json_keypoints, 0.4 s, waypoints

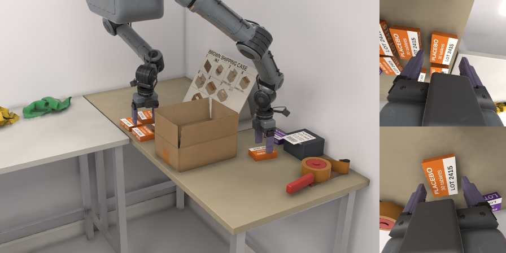R 466 -242 50, 5 -1 -100, 20 98 0, 80. L 139 151 90, 1 14 -99, -100 7 0, 80. Base. Camera -787 -1671 972, 49 77 -41, 85 -53 1
{"right": {"points": [460.6, -241.0, 169.4, 456.4, -290.9, 49.5, 476.4, -193.3, 49.6]}, "left": {"points": [137.7, 134.4, 208.8, 89.0, 154.7, 90.0, 188.7, 147.3, 89.9]}, "base": [0.0, 0.0, 0.000]}

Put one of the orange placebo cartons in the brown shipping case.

{"right": {"points": [460.1, -241.1, 139.4, 456.4, -290.9, 19.4, 476.4, -193.3, 19.7]}, "left": {"points": [137.5, 133.8, 208.5, 88.3, 154.2, 89.7, 188.8, 146.7, 89.6]}, "base": [-0.2, -0.4, 0.000]}
